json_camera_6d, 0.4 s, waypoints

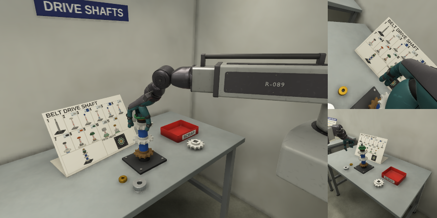R -100 67 773, 2 94 33, -87 -15 47, 64, tips 15 8 122, 23 87 123, 7 87 123, -9 31 79, -18 32 71. Base. Camera 560, -1 -94 -33
{"arm": {"position": [-0.100, 0.067, 0.773], "rotation": [-0.497, 0.295, -0.816, -0.868, -0.153, 0.473], "gripper": 0.064, "thumb": [0.015, 0.008, 0.122], "index": [0.023, 0.087, 0.123], "middle": [0.007, 0.087, 0.123], "ring": [-0.009, 0.031, 0.079], "little": [-0.018, 0.032, 0.071]}, "base": [0.000, 0.000, 0.000]}

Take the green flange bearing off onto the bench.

{"arm": {"position": [-0.099, -0.021, 0.836], "rotation": [-0.498, 0.297, -0.815, -0.867, -0.153, 0.474], "gripper": 0.064, "thumb": [0.015, 0.008, 0.122], "index": [0.023, 0.087, 0.123], "middle": [0.007, 0.087, 0.123], "ring": [-0.009, 0.031, 0.077], "little": [-0.018, 0.032, 0.070]}, "base": [0.000, 0.000, 0.000]}
